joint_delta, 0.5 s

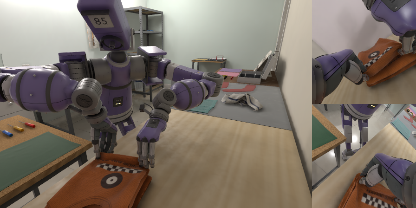R joints 136 57 -104 124 109 -76 -69, 390 -175 65, 23 -25 -94, -63 70 -34, 3, tips 15 34 125, 20 52 126, 7 53 126, -13 46 121. L joints 111 35 -89 119 35 -47 53, 507 -71 68, 23 -26 -94, -62 70 -34, 3, tips 15 -32 124, 22 -50 126, 4 -50 127, -13 -47 122. Torso joints 302. Base. Camera 919 -247 418, -83 45 -34, 48 88 -2

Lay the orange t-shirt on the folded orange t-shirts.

R500500500500500500500533t500485499i501522500m497519500r500526501 L500500499500501500499533t500512499i499477500m500478498r500476500 B500500500
